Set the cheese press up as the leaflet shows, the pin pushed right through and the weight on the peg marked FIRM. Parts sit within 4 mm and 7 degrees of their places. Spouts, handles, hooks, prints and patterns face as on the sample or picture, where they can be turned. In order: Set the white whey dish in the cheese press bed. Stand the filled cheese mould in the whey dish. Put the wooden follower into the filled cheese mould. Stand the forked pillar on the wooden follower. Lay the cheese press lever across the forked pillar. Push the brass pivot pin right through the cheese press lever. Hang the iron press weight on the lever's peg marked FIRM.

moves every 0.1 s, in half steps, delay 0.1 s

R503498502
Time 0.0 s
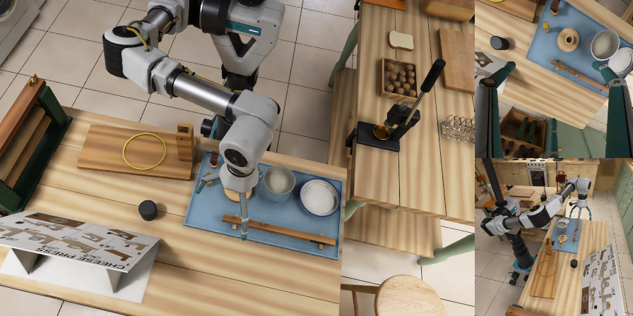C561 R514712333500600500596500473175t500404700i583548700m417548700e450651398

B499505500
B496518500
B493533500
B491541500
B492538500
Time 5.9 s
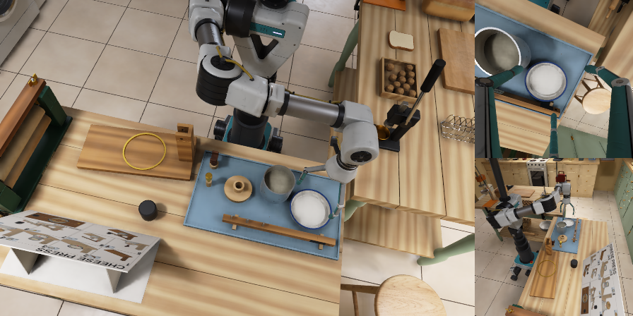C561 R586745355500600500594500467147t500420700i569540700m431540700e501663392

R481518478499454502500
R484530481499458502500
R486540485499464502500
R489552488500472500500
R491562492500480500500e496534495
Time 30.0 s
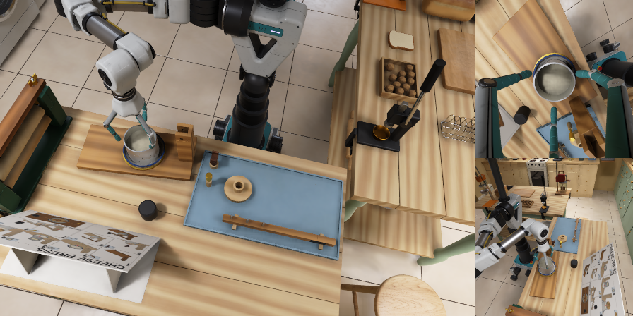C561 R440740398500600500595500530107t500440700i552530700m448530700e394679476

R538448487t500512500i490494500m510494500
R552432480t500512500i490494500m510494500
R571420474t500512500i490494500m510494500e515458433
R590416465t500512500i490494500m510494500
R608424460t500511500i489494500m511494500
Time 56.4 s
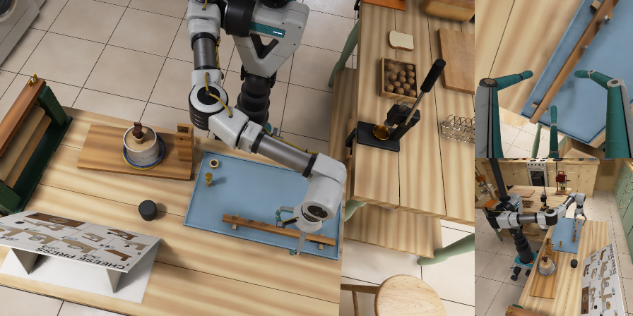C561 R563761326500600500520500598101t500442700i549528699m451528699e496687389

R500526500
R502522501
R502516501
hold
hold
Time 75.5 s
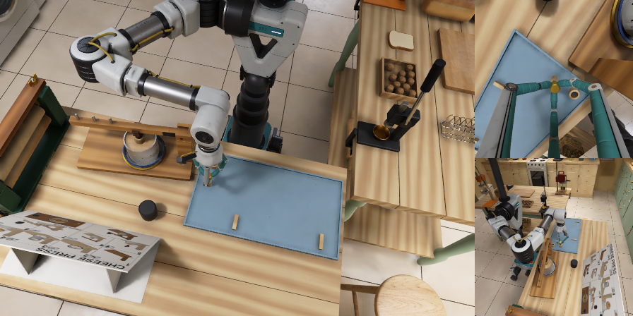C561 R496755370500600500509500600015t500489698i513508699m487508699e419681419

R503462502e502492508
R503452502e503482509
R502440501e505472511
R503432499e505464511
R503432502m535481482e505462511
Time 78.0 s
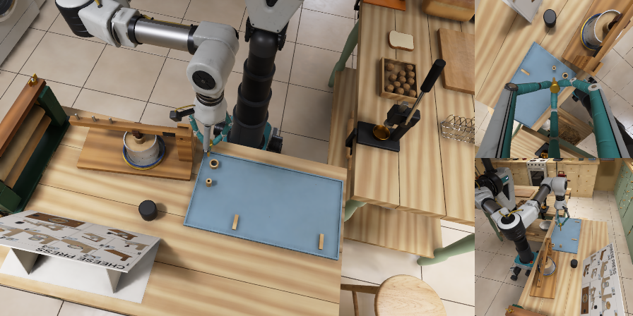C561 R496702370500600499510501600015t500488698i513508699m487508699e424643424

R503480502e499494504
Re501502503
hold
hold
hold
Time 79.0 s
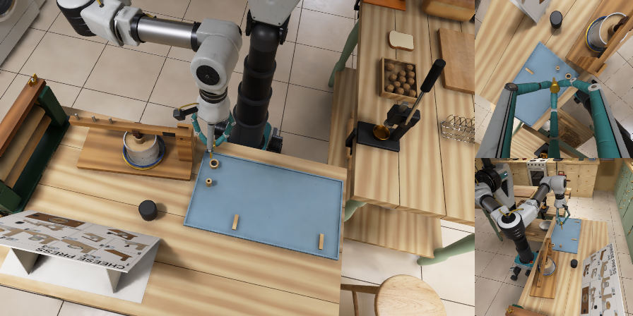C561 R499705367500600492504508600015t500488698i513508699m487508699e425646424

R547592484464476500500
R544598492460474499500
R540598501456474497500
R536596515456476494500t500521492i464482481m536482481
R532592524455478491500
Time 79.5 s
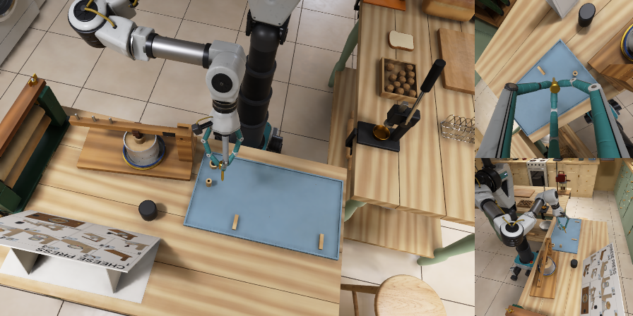C561 R507723363503595468489532594015t500488698i513508699m487508699e425658428

R527586535455478491500
R520580545455480491500
R514574558454482490500
R506570569453484487500
R498562581453488487500
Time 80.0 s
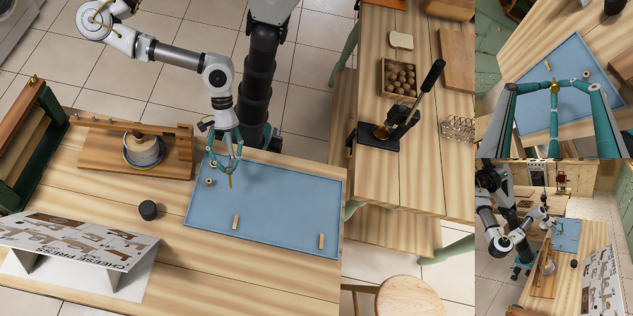C561 R512740370516580442480560577015t500488698i513508699m487508699e420675446

R490556593451490486500
R485546604451494486500
R476538612451496486500
R469526619453500487500
R461518624453502487500e480480625
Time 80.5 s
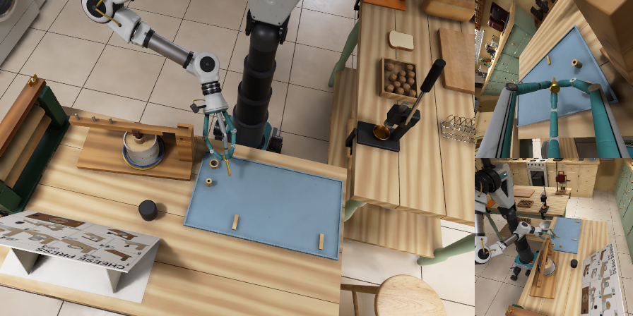C561 R508749390525552418485586549015t500488698i513508699m487508699e413684485

R455504626455508488500e483474600
R447490624455512488500e487472576
R441474615456518489500
R437460602458524491500
R432448585461530493500t500520493m537483480
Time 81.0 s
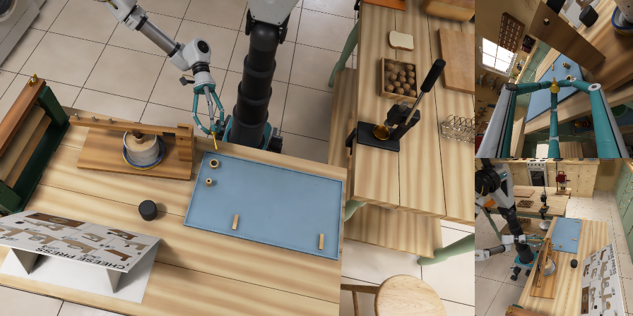C561 R497747412521525405494597525015t500488698i513508699m487508699e411681500

R430440566465534495500
R435438545470534498500
R442440528476532500500
R455452513483528500500
R468462505490520500500
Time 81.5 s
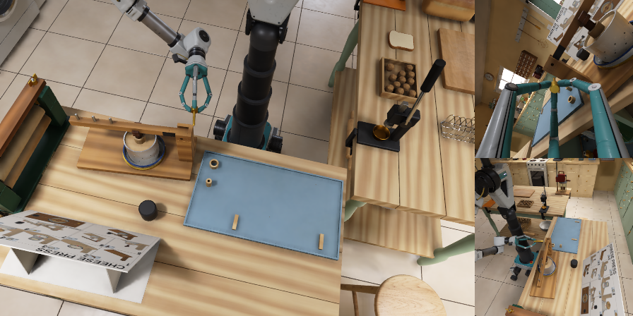C561 R481733423497502400500600502015t500488698i513508699m488508699e412680509

R483478500494512501500
R493488500497506501500
hold
hold
hold
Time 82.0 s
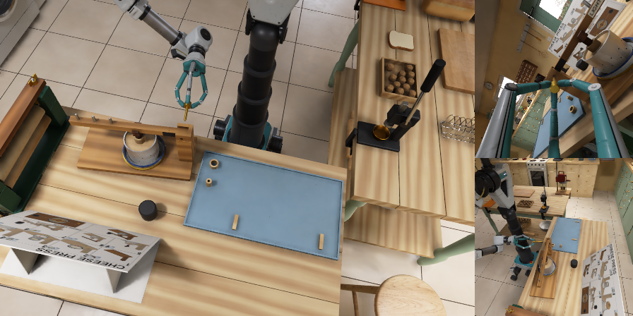C561 R478731423492500400500600500015t500488698i513508699m488508699e413680510

hold
hold
R504498498
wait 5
R503498499503502499500
hold
R504496498504504501500
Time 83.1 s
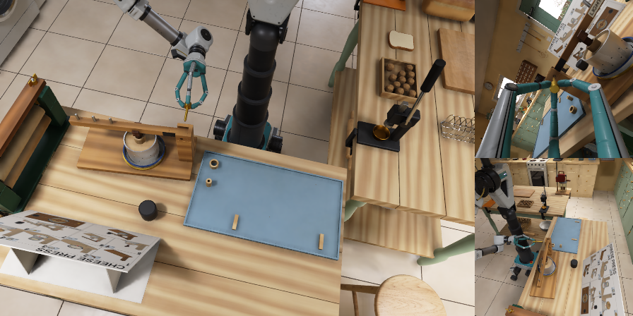C561 R478731423491501400500600501015t500488698i513508699m488508699e413680510

hold
R505494496504502501500
R505496496504502501500
R503496492
R502498489
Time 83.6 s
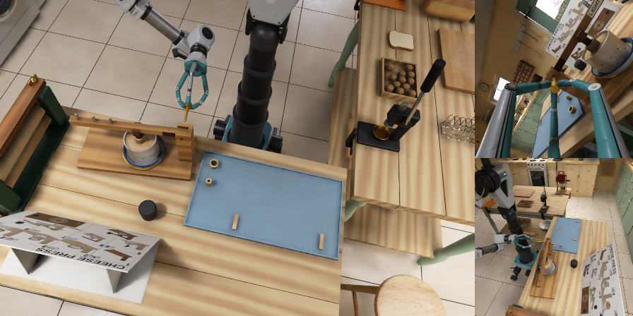C561 R478730422489503401500600503015t500488698i513508699m488508699e413680510

R501498488
R502498487
R502498487
R502498487
R500498486
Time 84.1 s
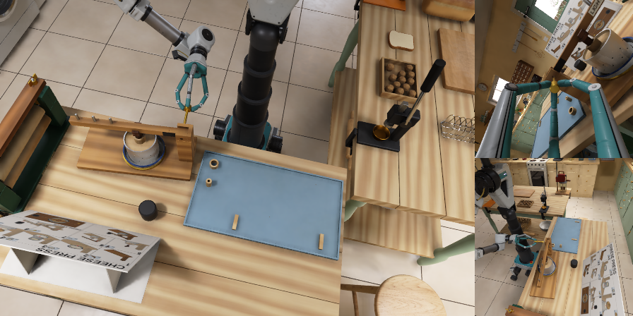C561 R478730419489504401500600504015t500488698i513508699m488508699e413681509

R500498486t500520493i463483481m537482480
R502498487
R502498489
R502498489
R501498491
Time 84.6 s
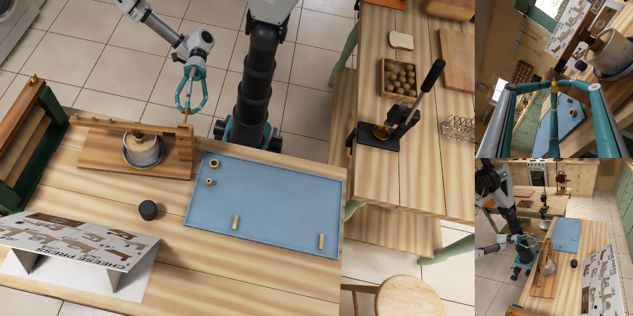C561 R478730417489504401500600504015t500488699i513508699m488508699e413681508

R501498491
R501498491
R502498494
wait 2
R502498494
R501498491
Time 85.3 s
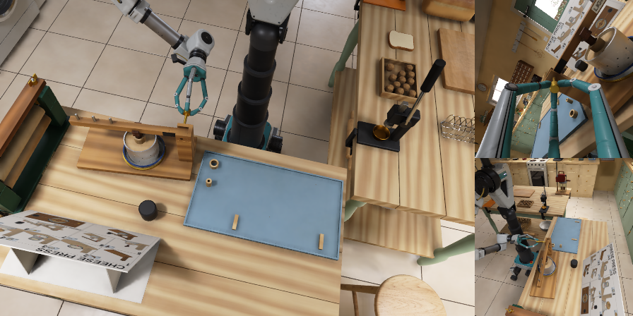C561 R478730416489504401500600504015t500488699i513508699m488508699e413681508

R500498486e495496489
R500498483
R499498480
R499498480
R501498481
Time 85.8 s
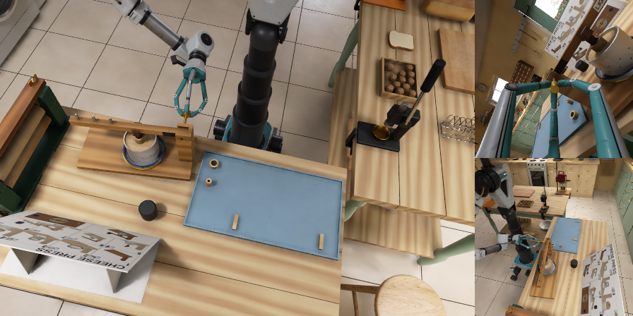C561 R477730413489504401500600504015t500488698i513508699m488508699e413682506

R501498481
R501498481
R499498480
R499498480
R499498480
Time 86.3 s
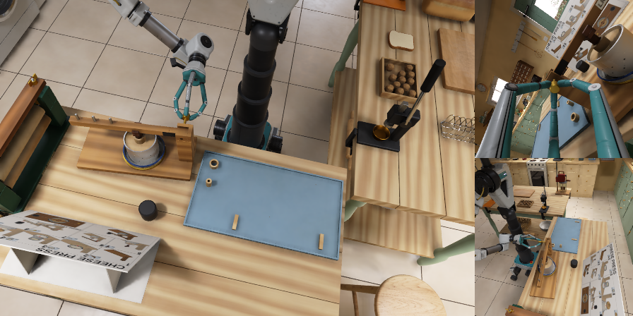C561 R477730411489504401500600504015t500488699i513508699m488508699e413682505

R501498481
R501498481
R499498480
R499498480
R499498480
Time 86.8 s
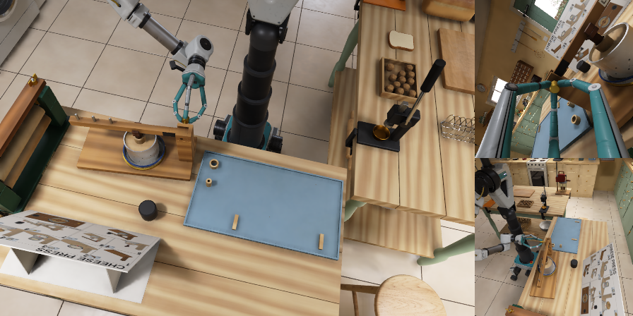C561 R477730408489504401500600504015t500488699i513508699m488508699e413682504

R501498481
R501498481
R501498481
R501496481
R501496484
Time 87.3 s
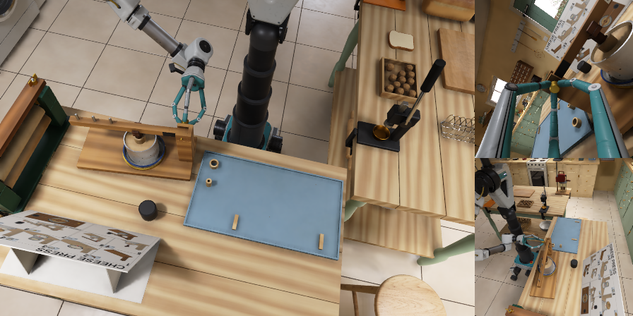C561 R477730405489504401500600504015t500488699i513508699m488508699e413683503

R500496486
R502498487
R502498487
hold
R503498499
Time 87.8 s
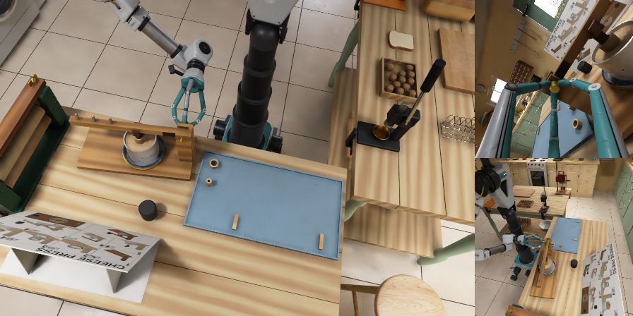C561 R476730404489504401500600504015t500488698i513508699m488507699e413683503

hold
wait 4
R503496499t500514496i473488488m527488488
Rt500504499i492496497m508496497
R503496502t500499500i501500500m499500500
R504498505t500498500i501500500m499500500
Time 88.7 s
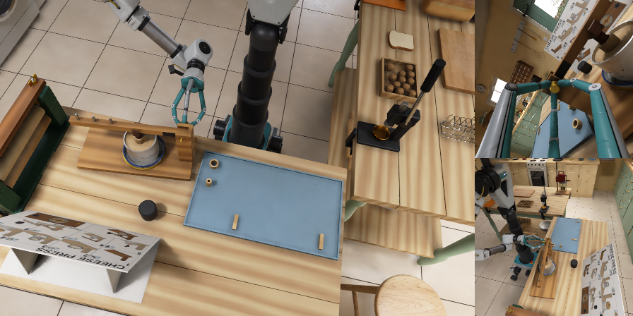C561 R477730404489504401500600504017t500487699i514509699m487508699e413683503

R505498518t500498500i501500500m499500500
R506496531t500498500i501501500m499501500
R503492538500496500500t500493500i504503500m495503500
R498486538500490500500t500487500i510506500m490505500
R490476532500480500500t500484500i514507500m487507500
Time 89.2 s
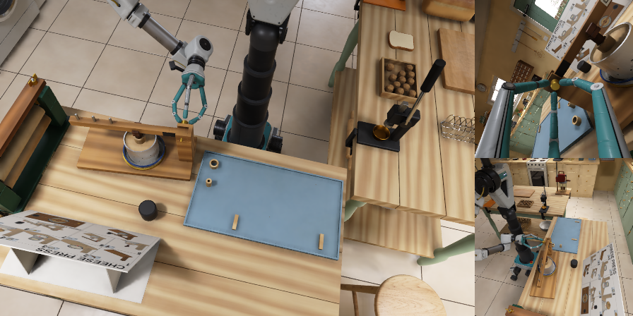C561 R477730408490504401500600504029t500480699i519511699m482511699e413682505

R483466525500472500500t500484500i513507500m487507500
R474454516500464500500
R468446505503458499500i503502500
R461442486506456499500m498501500
R459444465510456500500
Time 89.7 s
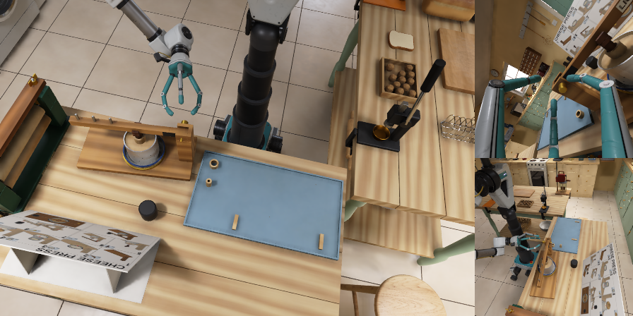C561 R473721412516505401500600505063t500462699i533519699m467519699e401657509

R456448436516462501500
R453454412522470503500
R452464390529480503500
R456476377534490504500
R462490375537502506500
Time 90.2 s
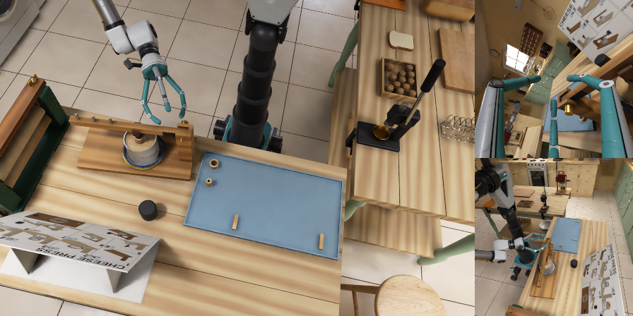C561 R466713397535518408497598518064t500462699i533519699m467519699e398639511

R469498379539510507500
R479504403537512506500
R491504428529510503500
R497504447524510504500
R498504453519512504500
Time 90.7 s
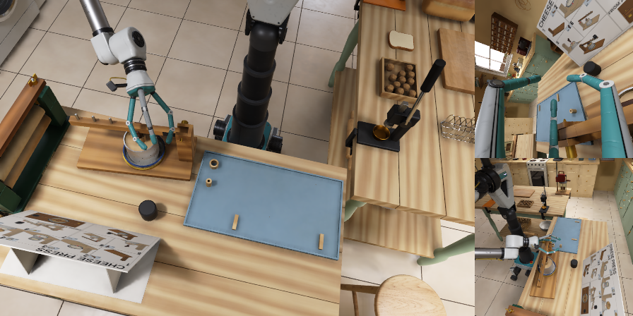C561 R459715374529542414495590543064t500462699i533519699m467519699e397643504

R497510452521514505500
R492516448524516504500
R492520448528518505500e496500432
R491524446534520504500
R492528444538524504500
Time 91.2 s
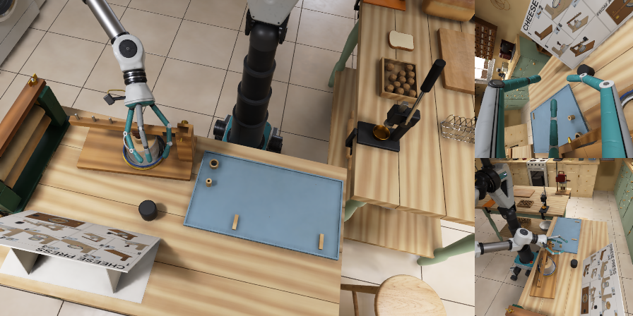C561 R457719365521555419498583556064t500462699i533519699m467519699e397646496

R492534444541526504500
R496536446542528502500
R495536451542528502500
R496534453540530501500
R497536459540530501500
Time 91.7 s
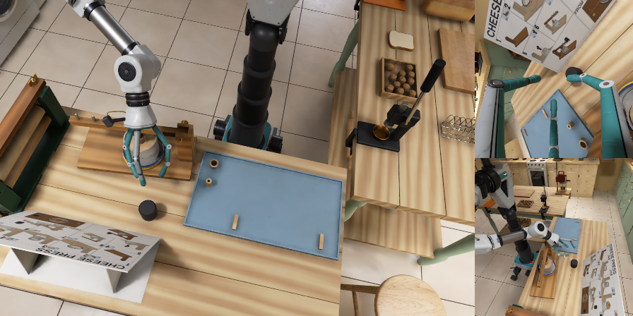C561 R453728353505578437511562578064t500462699i533519699m467519699e399645469

R497536462540530498500
R498536464540530498500
R497536466539530496500
R497538469538530494500
R496540473538530494500
